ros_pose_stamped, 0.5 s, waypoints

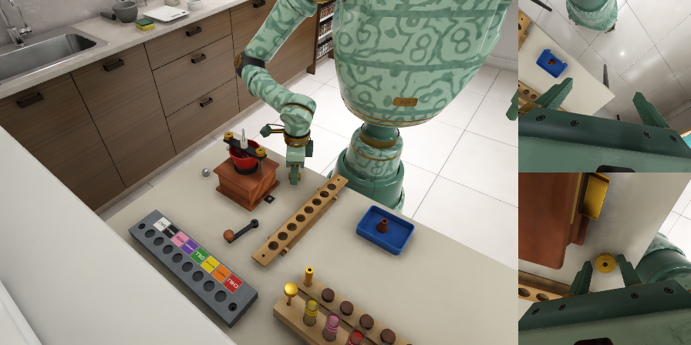R 262 -279 17, 1 0 -100, -100 -2 -1, 47. L 362 181 308, 0 1 -100, 0 100 1, 110. Base. Camera 917 -271 654, -71 -12 -70, -13 99 -4
right_pose: {position: {x: 0.2624, y: -0.2788, z: 0.0167}, orientation: {x: -0.713, y: 0.701, z: -0.005, w: 0.002}}
right_gripper: {position: 0.0466}
left_pose: {position: {x: 0.3623, y: 0.1809, z: 0.3079}, orientation: {x: 0.000, y: -1.000, z: -0.003, w: 0.000}}
left_gripper: {position: 0.1100}
base: {forward: 0.0000, left: 0.0000, turn_left: 0.000}

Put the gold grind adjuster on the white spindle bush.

right_pose: {position: {x: 0.2628, y: -0.2788, z: 0.0137}, orientation: {x: -0.713, y: 0.701, z: -0.006, w: 0.002}}
right_gripper: {position: 0.0066}
left_pose: {position: {x: 0.3625, y: 0.1808, z: 0.3079}, orientation: {x: 0.000, y: -1.000, z: -0.003, w: 0.000}}
base: {forward: 0.0001, left: 0.0000, turn_left: 0.000}
